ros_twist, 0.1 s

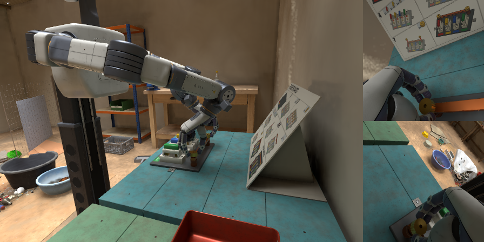R 515 -86 863, 0 0 -100, -87 -49 0, 23, tips 15 27 124, 24 65 125, 7 65 126, -10 41 66, -21 39 60. L 511 112 862, 0 0 -100, -90 -43 0, 22, tips 15 -27 124, 24 -64 126, 6 -65 126, -10 -40 66, -21 -39 59. Base. Camera 734 -684 1138, -38 89 -25, 92 38 -5

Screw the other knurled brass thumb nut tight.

right_twist: {linear: {x: 0.000, y: 0.000, z: 0.000}, angular: {x: 0.00, y: -0.01, z: -2.05}}
right_gripper: {position: 0.005}
right_thumb: {thumb_x: 0.008, thumb_y: 0.054, thumb_z: -0.021}
right_index: {index_x: -0.005, index_y: -0.019, index_z: -0.012}
right_middle: {middle_x: 0.000, middle_y: -0.032, middle_z: -0.011}
right_ring: {ring_x: 0.000, ring_y: 0.000, ring_z: 0.000}
right_little: {little_x: 0.010, little_y: 0.000, little_z: -0.002}
left_twist: {linear: {x: -0.001, y: -0.001, z: -0.005}, angular: {x: 0.03, y: 0.01, z: -1.84}}
left_gripper: {position: 0.005}
left_thumb: {thumb_x: 0.006, thumb_y: -0.055, thumb_z: -0.022}
left_index: {index_x: 0.001, index_y: 0.022, index_z: -0.014}
left_middle: {middle_x: -0.001, middle_y: 0.023, middle_z: -0.014}
left_ring: {ring_x: 0.000, ring_y: 0.000, ring_z: 0.000}
left_little: {little_x: 0.000, little_y: 0.000, little_z: 0.000}
cmd_vel: {linear: {x: 0.000, y: 0.000}, angular: {z: 0.00}}
